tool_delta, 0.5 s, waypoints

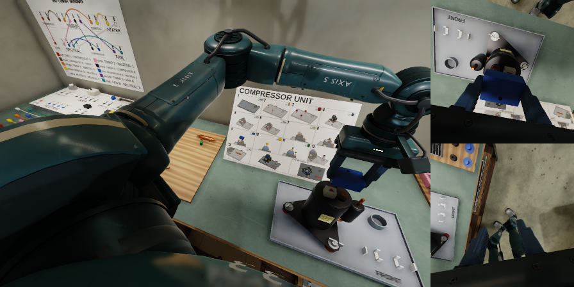R 470 276 -105, -1 100 -1, 12 -1 -99, 48. L 305 330 259, 0 100 0, -93 0 36, 59. Base. Head 48 41. Camera 554, 0 66 75, 100 0 0

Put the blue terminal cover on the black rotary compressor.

R501500499500500499500 L501500519500500500490 B500500500 E499500
